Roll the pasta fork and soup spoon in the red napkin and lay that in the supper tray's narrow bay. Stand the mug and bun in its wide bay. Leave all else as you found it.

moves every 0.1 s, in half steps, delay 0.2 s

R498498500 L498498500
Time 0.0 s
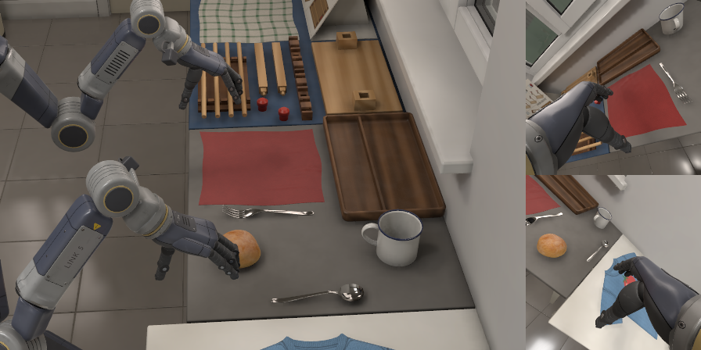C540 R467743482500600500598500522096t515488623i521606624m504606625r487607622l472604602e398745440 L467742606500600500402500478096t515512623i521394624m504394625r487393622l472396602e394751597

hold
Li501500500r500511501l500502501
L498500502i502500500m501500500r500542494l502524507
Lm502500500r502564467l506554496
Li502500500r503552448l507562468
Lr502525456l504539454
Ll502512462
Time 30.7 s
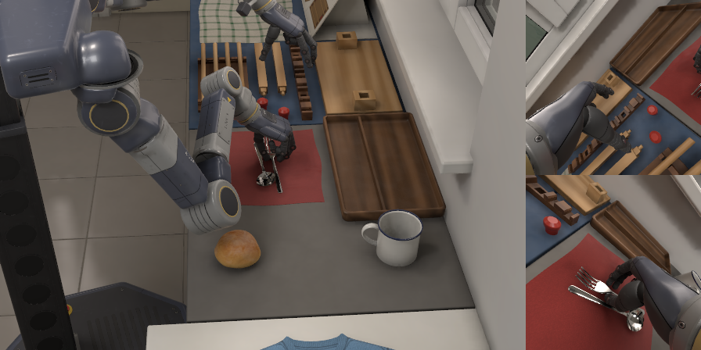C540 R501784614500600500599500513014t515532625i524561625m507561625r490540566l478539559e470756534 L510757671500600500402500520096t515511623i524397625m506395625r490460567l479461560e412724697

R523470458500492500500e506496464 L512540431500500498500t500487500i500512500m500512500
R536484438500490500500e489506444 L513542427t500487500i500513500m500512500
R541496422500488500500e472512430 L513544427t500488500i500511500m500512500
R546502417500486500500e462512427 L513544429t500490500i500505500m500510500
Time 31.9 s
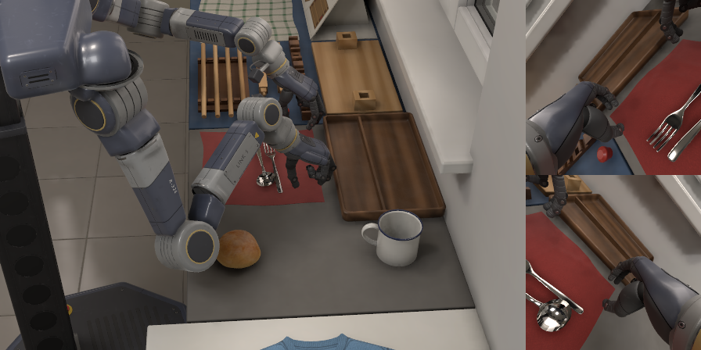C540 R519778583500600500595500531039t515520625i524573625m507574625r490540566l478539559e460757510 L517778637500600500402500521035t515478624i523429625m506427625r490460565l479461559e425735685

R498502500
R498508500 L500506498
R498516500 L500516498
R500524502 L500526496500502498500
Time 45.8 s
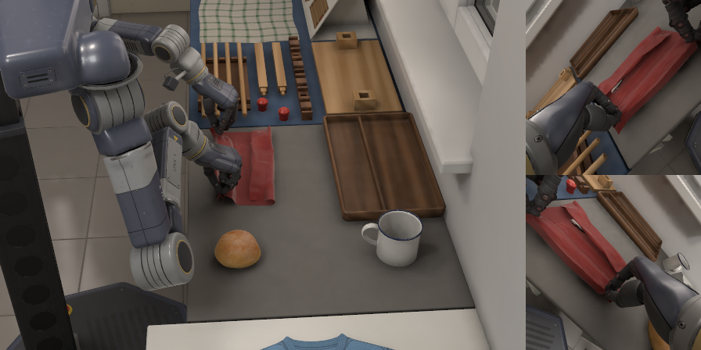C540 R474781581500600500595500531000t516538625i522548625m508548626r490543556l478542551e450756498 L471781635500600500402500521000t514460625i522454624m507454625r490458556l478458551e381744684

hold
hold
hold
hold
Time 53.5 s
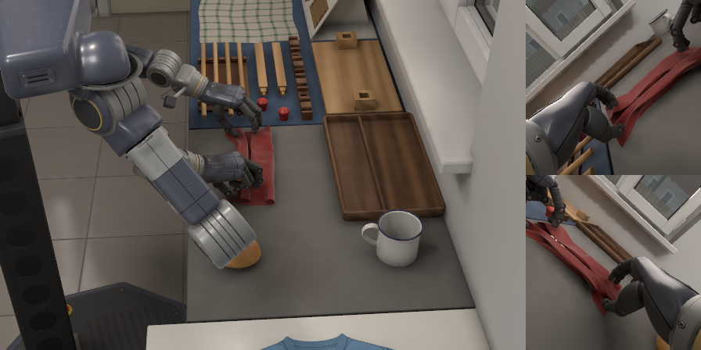C540 R484783582541590515585456529038t515521625i524574625m507573625r490540566l479539559e478738499 L484783636543590491412543518038t515480624i523427626m506427625r490460566l478460559e366748674

Rt500498500
L498500498
R494502499 L494502497t500501501
R490502499500500502500t500498499 L488502499502500502500
R482504500497500506500t501497500 L482504498501500506500
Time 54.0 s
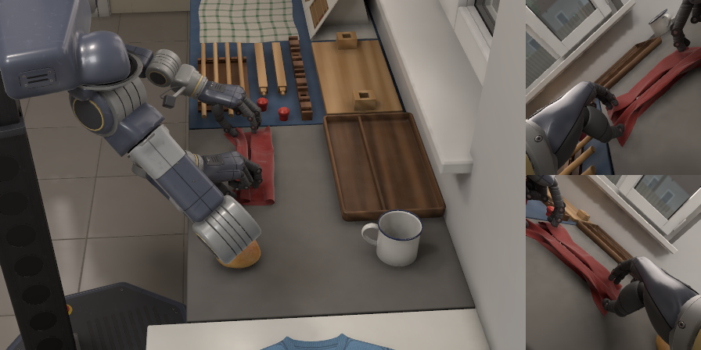C540 R484783582541590514585456529038t515521625i524574625m507573625r490540566l479539559e479738500 L483783636542590491412543518038t515480624i523427626m506427625r490460566l478460559e366748674

R478504499497500508500 L478506497501500508500
R476506499497500508500t501496500 L474506497501500508500t500504501
R476508499497500508500t500495501 L474508497503500508500t500506501
R476508499497500508500t500493501 L474510497503500508500
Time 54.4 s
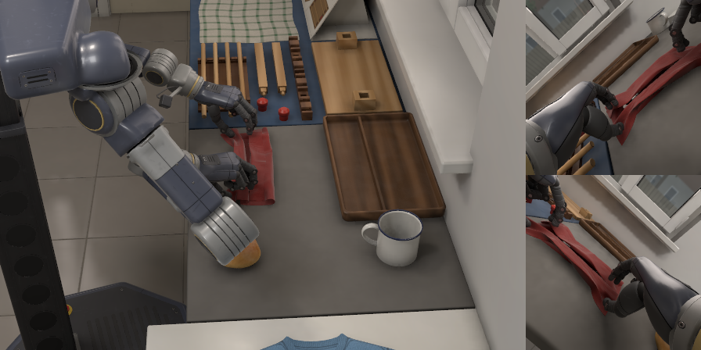C540 R480784582538592513587460529036t515522624i524574625m507573625r490540566l479539559e478740501 L480784636539592492410540518035t515477624i523427626m506427625r490460566l478460559e364746675

R476508499497500508500 L474510499501500508500t500509501
R476508499497500508500t500489502 L472510499501500510500t500511501
R476510499497498508500t500488502 L474510499503500510500t500513501
R478510497497498508500t500487502 L478510499t500514501
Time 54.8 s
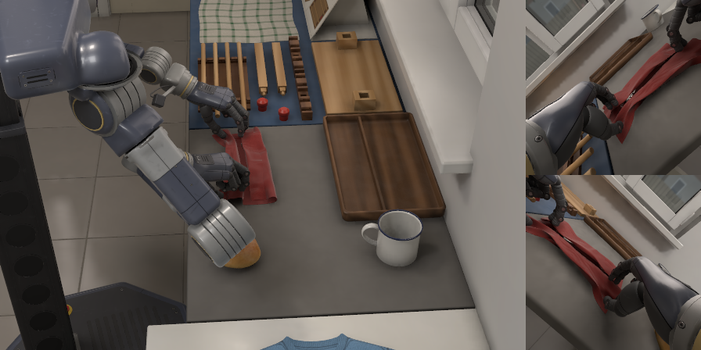C540 R476785582533594512589465530033t515525623i524574625m507573625r490540566l479539559e477742502 L475784635534594493408535518032t515474624i523427626m506427625r490460566l478460559e362744675

R482510498t500484502 L482510500501500506500t500515501
R488510499498500502500t500482502 L488510501t500516501
Rt500481502
Rt500479502 Lt501516501
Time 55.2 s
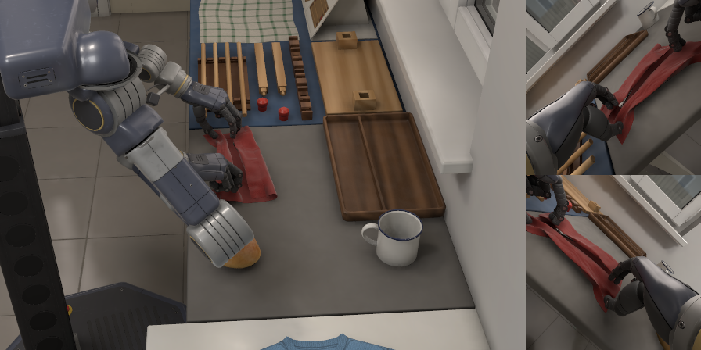C540 R472785582528595511590470531032t515527623i524574625m507573625r490540566l479539559e477743503 L470785635530595494407530519034t515475624i523427626m506427625r490460566l478460559e360743676

Rt500478502
Rt500477502e522490519 Lt501516501
Rt500476502 Lt501516501
Rt500475501 Lt501516500
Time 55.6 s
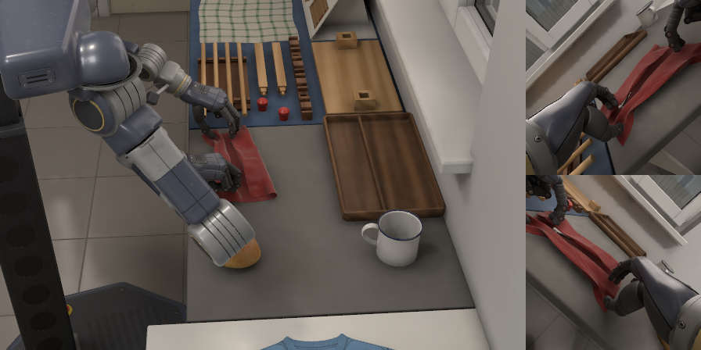C540 R471785582528595510591470530033t515526623i524574625m507573625r490540566l479539559e479742505 L470784634529596494406530519036t515478624i523427626m506427625r490460566l478460559e360743676

Rt501475501 Lt501517500
Rt501475501
Rt501475500
Rt501475500 Lt501514501
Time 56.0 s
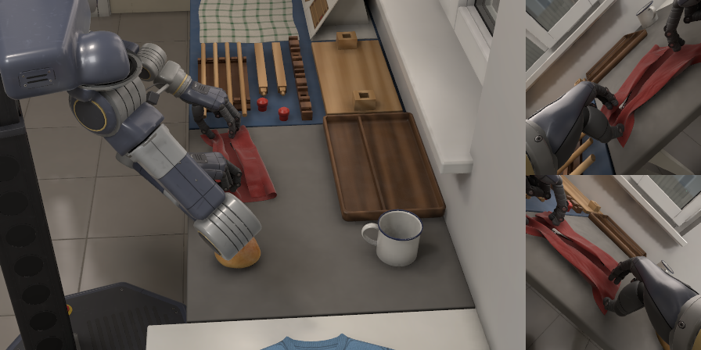C540 R471784582528596510591470530036t515523624i524574625m507573625r490540566l479539559e479741506 L470784634529596494406529519039t515481623i523427626m506427625r490460566l478460559e360743676

hold
Rt501476500
L498506504
Rt500476500 L498500504t501519501i500494500m500494500e503494508
L498492502502498502500t501527499i500486500m500486500e509492513
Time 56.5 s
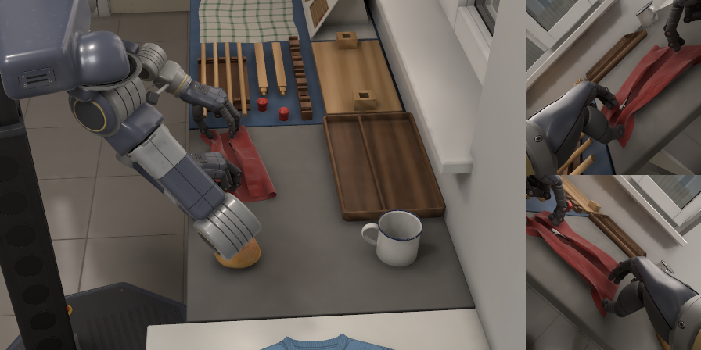C540 R471784582527596510591471530039t515520624i524574625m507573625r490540566l479539559e479741506 L470784634529596494406529519040t515482624i523427626m506427625r490460566l478460559e360742677

Rt500477500 L500488502501496506500t500533496i500480500m500480500e516496516
R496516498t501478500 L504490502501492512500t500527494e532502518
Rt501479500 L504494500502490516500t499499500e546504522
Rt501480500 L506494501504490519500t499486503e554506521
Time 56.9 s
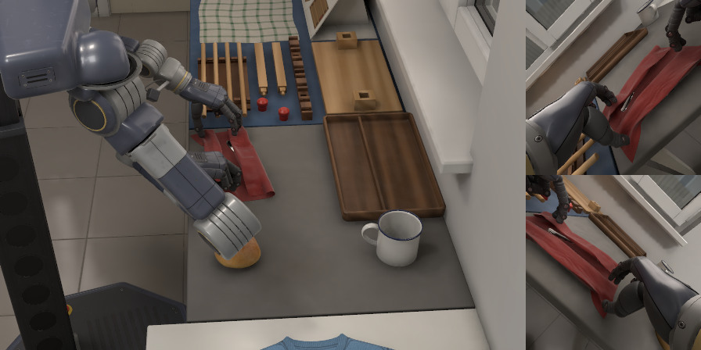C540 R471784582527596510591471530040t515518624i524574625m507573625r490540566l479539559e479741506 L470783635526596495405527518078t516507624i523414626m506414626r490460566l478460559e362741679

Rt501481500 L506496501504490521500t499484504
Rt501482500 L504496500504488521500
Rt501483500 L504498500504488519500t500496500
L502498500502492514500
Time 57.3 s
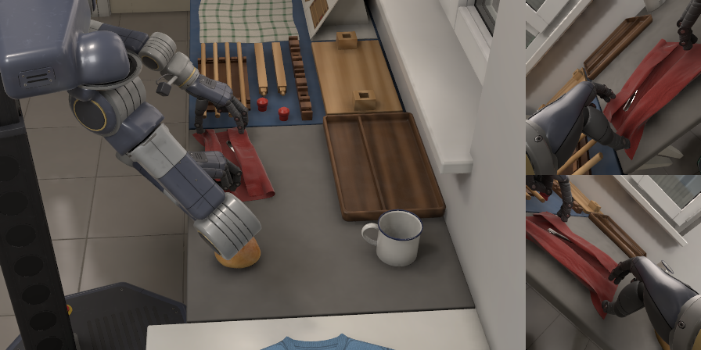C540 R471784582527596510591471531041t515517625i524574625m507573625r490540566l479539559e479741506 L471782636510599499401510509082t515503624i523406626m506406626r490460566l478460559e376745682

Rt501484500 L502498500501494512500
Rt501485500
L500500500
Rt501485500
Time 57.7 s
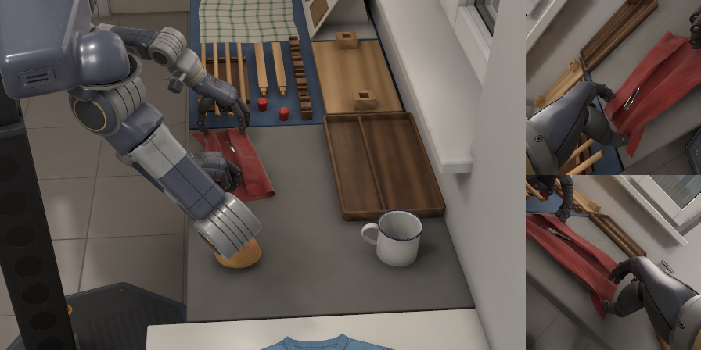C540 R471784582527596510591471531041t515518625i524574625m507573625r490540566l479539559e479741506 L471781636500600500400500504080t515500624i523406626m506406626r490460566l478460559e381748681

Rt501486500
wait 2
Rt501487501 L500500500
hold
Rt501488501
hold
Rt501489501
hold
L498500500t500494500i500506500m500508500
Rt501490501 L494498499i500510500m500510500
L488496501t500494500m500505500
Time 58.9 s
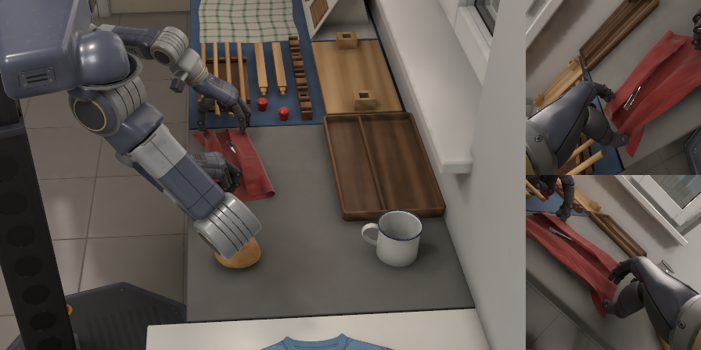C540 R471784582527596510591471531040t515519624i524574625m507573625r490540566l479539559e479741506 L471781636500600500400500503078t515499624i523407626m506407626r490460566l478460559e381748680

R500512500 L483496504t500495500i500503500m500504500
Rt501491502 L481496504t500498500i500499499
L479496504t500491500i500502500m500506499r500500498l501500499
R498512498 L481498504t501484499i500507499m500509498r500500497l501500497
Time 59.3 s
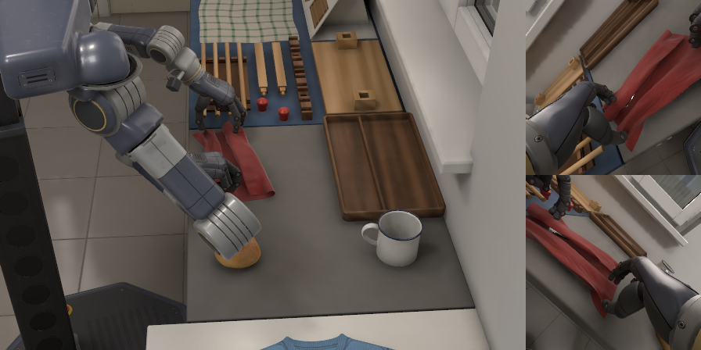C540 R471784582527596510591471531040t515519624i524574625m507573625r490540566l479539559e479741506 L469781637500600500400500503064t515493624i524414626m506414626r490460566l478460559e379747681

Rt501492501 L486502502502502500500t500499500i500501500m500501500r500500501l500501500
R500512498 L490510501i500499500m500496501r500500501
L494520499r500500502l500500502
L498524500
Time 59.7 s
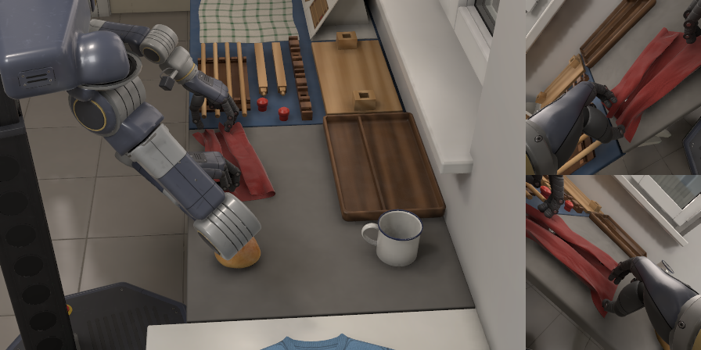C540 R471784582527596510591471531039t515520625i524574625m507573625r490540566l479539559e479741506 L465781638500600501400500504051t515484624i524418625m506420625r490460565l479461558e375745682

Rt501491500 L500520500
L500512500
hold
R500510500t501492501
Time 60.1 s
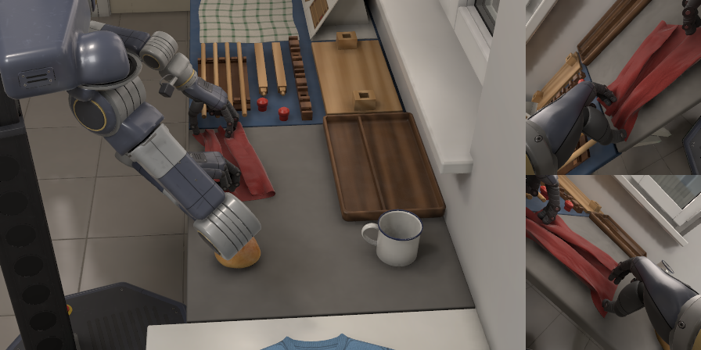C540 R471784582527596510591471531039t515519624i524574625m507573625r490540566l479539559e479741506 L465786638500600501400500504060t515490624i524416625m506416626r490460566l479461560e374744682

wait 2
Rt502493501 L498502500
R500510498 L498504500t500503500i500497500m500497500
L502502498i500496500
L504502498t500503500i500496500
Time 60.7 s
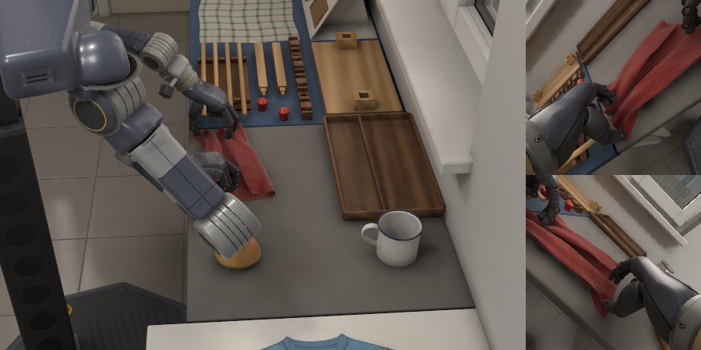C540 R471784582527596510591471531039t515519624i524574625m507573625r490540566l479539559e479741506 L465786638500600501400500504060t515490624i524416625m506415626r490460566l479461560e374744682

Rt501494501 L506502499t500504500i500494500m500496500
L506500499t500504500i501494500m500496500
L506500499t500505500i501492499m500493499
L506502499t500504500i501494499
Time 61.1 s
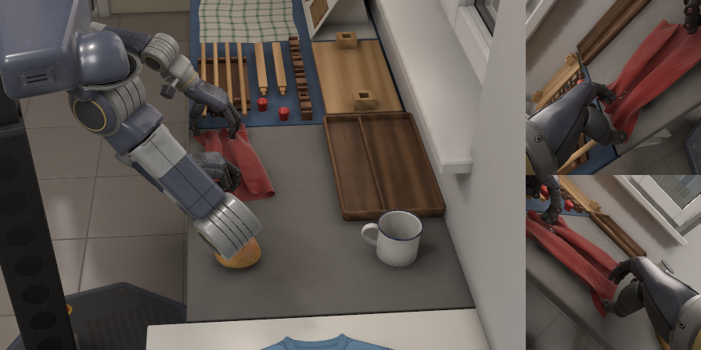C540 R471784582527596510591471531039t515519624i524574625m507573625r490540566l479539559e479741506 L466786638500600501400500504068t515495624i523411626m506411626r490460566l479461560e374744682

L506502499t500505500i500492499m500495500
L506500499t500504500
Rt501494500 L506500499t500505500i500492500m500495501
L506500499t500504500m500495500
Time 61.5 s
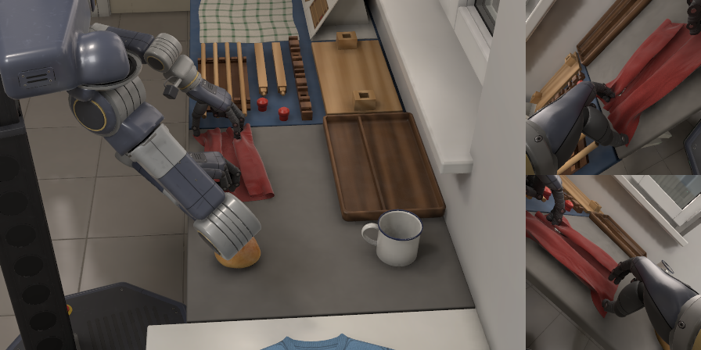C540 R471784582527596510591471531039t515520625i524574625m507573625r490540566l479539559e479741506 L467786638500600501400500504081t515500624i524402625m506405625r490460566l479461560e376745682

L506500499t500505500m500493500
L506500499t500505500i499498500m500493500
Rt501495501 L506500499t500505500m500492500
L506500499t500504499m500493500
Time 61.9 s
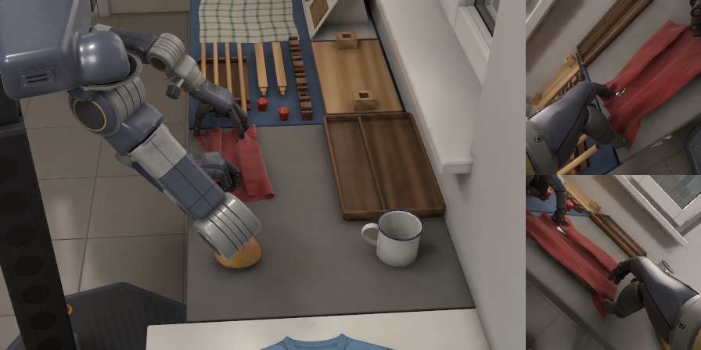C540 R471784582527596510591471531039t515519624i524574625m507573625r490540566l479539559e479741506 L469786638500600501400500504094t515506624i524396625m506399625r490460566l479461560e377746681

L504500498t500503499i500499500m500493499
L504500500
Rt501495501 L504500500i501498499m500501500
Rt501496501 Lm500504501
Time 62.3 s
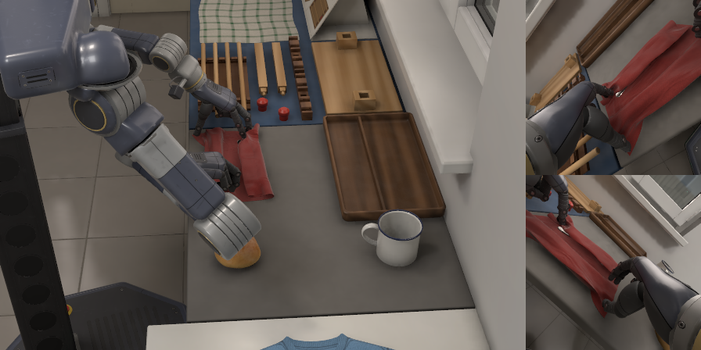C540 R471784582527596510591471531039t515519624i524574625m507573625r490540566l479539559e479741506 L470786638500600501400500504096t515511623i523395625m507389625r490460566l479461560e379747681

hold
Li500499500
Lm500502500
Lm500502500
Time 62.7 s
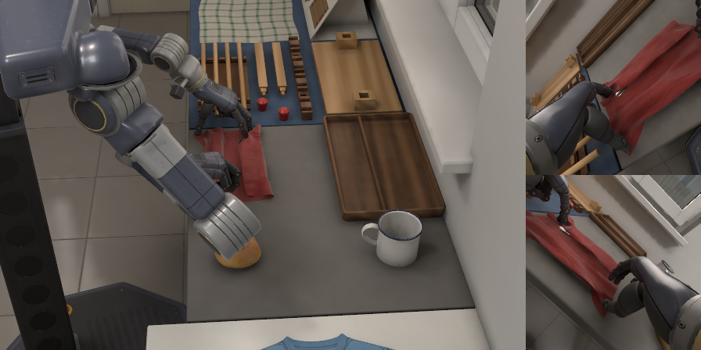C540 R471784582527596510591471531039t515520624i524574625m507573625r490540566l479539559e479741506 L471786638500600501400500504096t515512623i524394624m506392625r490460566l479461560e379747681

hold
hold
R500502500 L498492500t500494501i500503501m500504500
R500492500t501496501 L498484500t500490501i500509501m500510500
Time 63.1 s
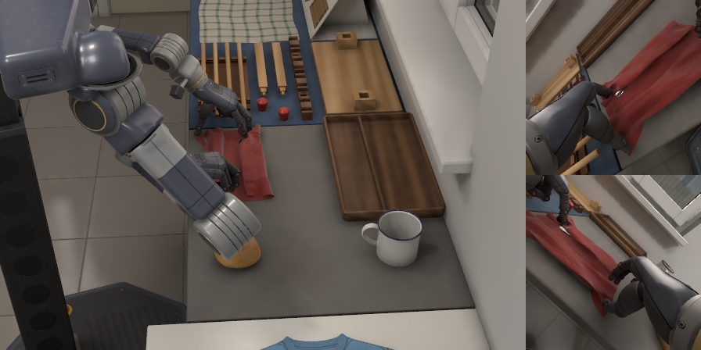C540 R471784582527596510591471531039t515520624i524574625m507573625r490540566l479539559e479741506 L471786638500600501400500504096t515512623i524394624m506393625r490460566l479461560e379747681

R500482500500500500500 L498476498t500485501i500511501m500512500
R498474500t500501500 L496470498t500487500i500512500m500512500
R498480500497500506500t499503500 L491476495500504500500t500488500i500511500m500512500
R496490502497500512500t499503499 L487488494500508500500t500486500i500512500m500512500
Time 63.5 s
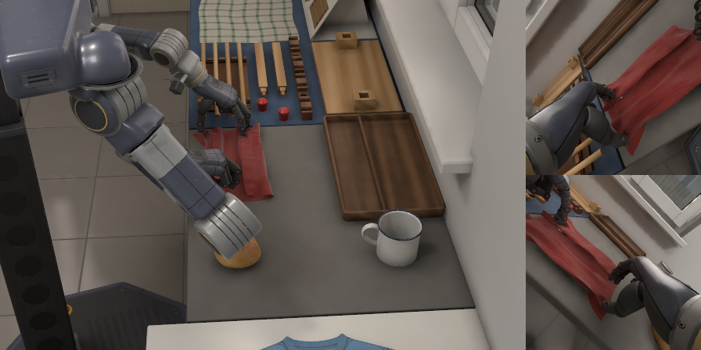C540 R471782582527596509591472531042t516516625i524574625m507573625r490540566l479539559e479741506 L470782638500600501400500504080t515499624i524404625m506404625r490460566l479461560e380747681

R496496503494500513500 L483494492500508500500t500490500i500512500m500512500
R496500503494500515500 L483496492500508500500i500512500m500512500
R496500503494500515500 L483498492498508500500t500497500i500505500m500505500
R496500503494500515500 L483498492498510500500t500497500i500505500m500505500
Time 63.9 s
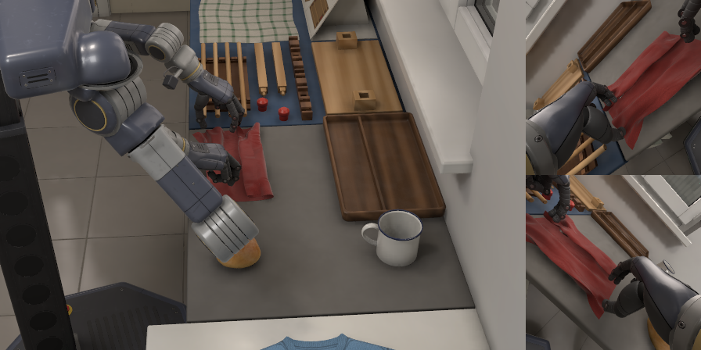C540 R470780582517598505593482532039t515519624i524574625m507573625r490540566l479539559e478743505 L467780636500600501400500510049t515485624i524421625m506421625r490460566l479461560e379745683

R494500503494500515500 L483496492500510500500i500503500
R496500503496500516500 L483498492500508500500t500501500i500501500m500501500
R496502502497500512500 L485498492500506500500t501492499i500505499m500504499r500500499l500500499
R496500502497500508500 L491498495500506500500t500498500i500501500m500501500r500500499l501500500
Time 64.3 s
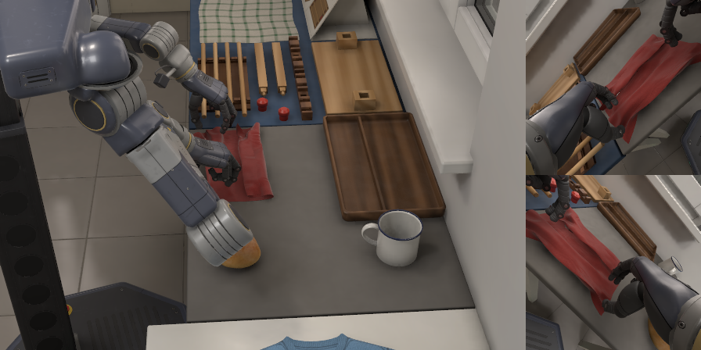C540 R469780583506600502594494533039t515519624i524574625m507573625r490540566l479539559e476744505 L464779635500600500401500516042t515482624i524425626m506425625r490460566l479461560e377742685

L494498497t500495499i500503499m500503499
Lt500502500i500498500m500499500r500500501l500500501
R498500500500500500500 Li500499500
hold
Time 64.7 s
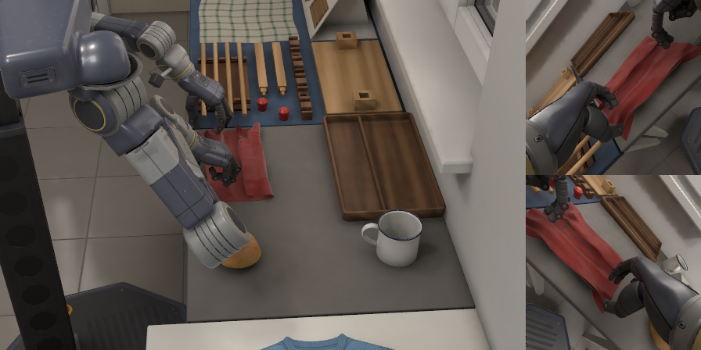C540 R468780584501600500595499532039t515519624i524574625m507573625r490540566l479539559e474746505 L463779634500600500402500519037t515479624i524427625m506427625r490460566l479461560e375741686

R498502498 L498502500t500498501i500503501m500502501
R498506496t500504500i500498500m500497500 L498508500t500495500i500502500m500502500r500500499l501500499
R498512496t500502500i500499500m500499500 L496514502t500498500i500502500m500502500l501500500
R496520498500502502500t500504500i500498500m500498500 L494522501t500494499i500504499m500504499l500500499
R495524495t500499500i500501500m500501500 L494528501t500501500i500501500m500501500
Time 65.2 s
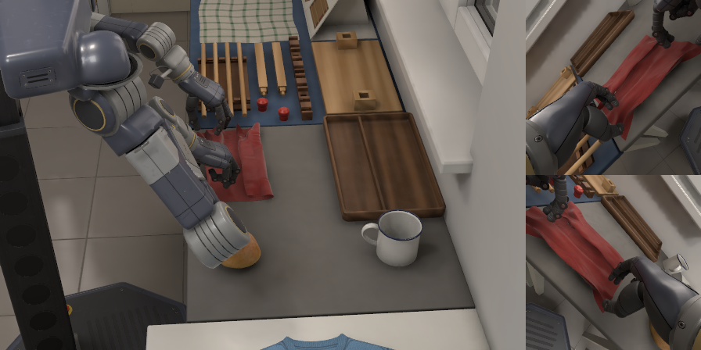C540 R468781583501600500595499532037t515521624i524573625m507572625r490540566l479539559e474745505 L462780634500600500402500519034t515477624i524429625m506428625r490460566l479461560e375740686

R496520498 L496524502
R498512498i500501500 L498516500
R498506498 Li500499500l501500501
hold
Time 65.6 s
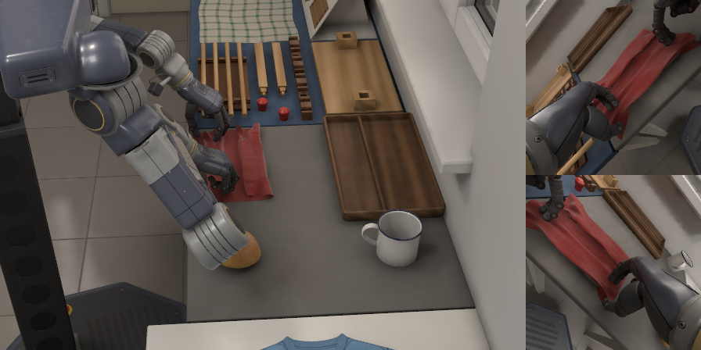C540 R467786583500600500595500532037t515521624i524573625m507572625r490540566l479539559e474745504 L462785635500600500402500519032t515477624i524430625m506430625r490460566l478461559e372740686

hold
L498500500
R498502500 L498502500
R498504500 L498504500
R498506500 L498504500
Rt500504500i500496500m500496500 L498504500t500496500i500503500m500504500
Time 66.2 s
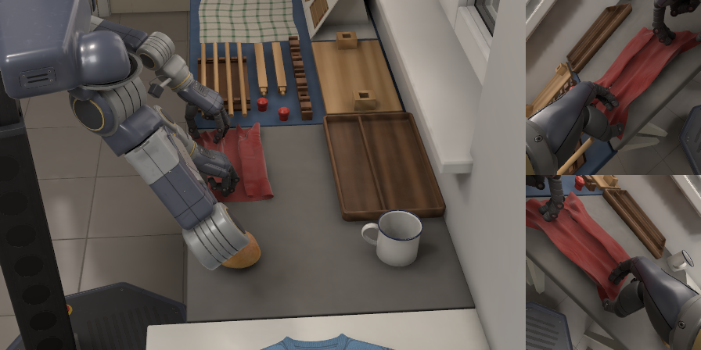C540 R467786583500600500595500532037t515521624i524573625m507572625r490540566l479539559e474745503 L462786635500600500402500519033t515477624i524429625m506430625r490460566l479461560e372740685

Rm500495500 L500506500i500504500
Rt500505500i500495500 Lt500496500i500504500m500505500
Ri500495500m500495500 Lt500495500i500504500m500505500
Rt501504500m500495500 Li500504500
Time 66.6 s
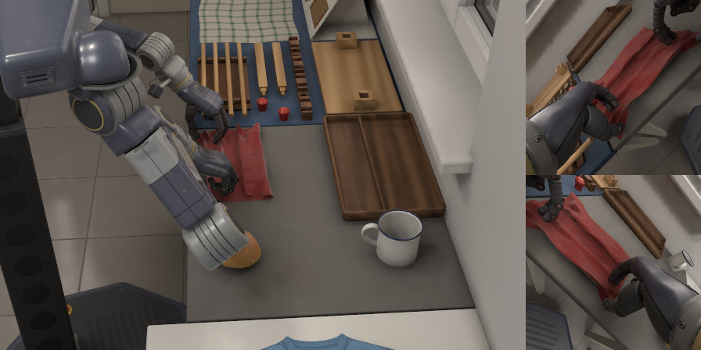C540 R467786583500600500595500532033t515522624i524571625m507570625r490540566l479539559e474745503 L462786635500600500402500519030t515476624i524431625m506432625r490460566l479461560e372740685

Rt501504500i500495500m500495500 Lt500495500i500504500m500505500
Rt501504500i500495500m500495500 L500506500t500494500i500504500m500505500
Rt500505500i500495500m500495500 Lt500494500i500504500m500505500
Rt500505500i500495500m500495500 L500504500t500493499i500504500m500505500
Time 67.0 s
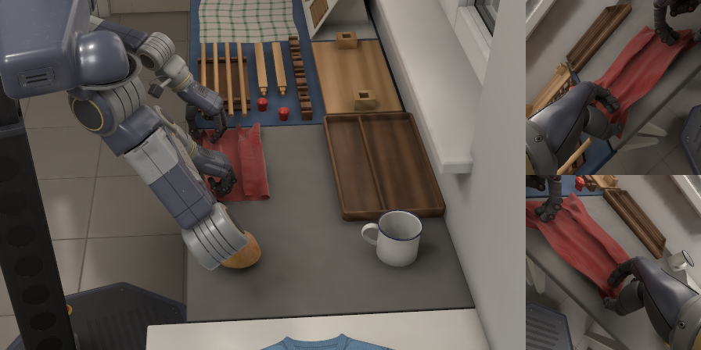C540 R467786583500600500595500532025t515525624i524566625m507564625r490540566l479539559e474745503 L461786634500600500402500519023t515475625i524436625m506437625r490460566l479461560e372740685

Rt500505500i500495500m500495500 Lt501492499i500505500m500505500
Rt501506500i500495500m500495500 Lt501493499i500505500m500505500
Rt501506500i500495500m500495500 Lt501495500i500505500m500505500
Rt501506500i500495500m500495500 Lt500496500i500505500m500505500
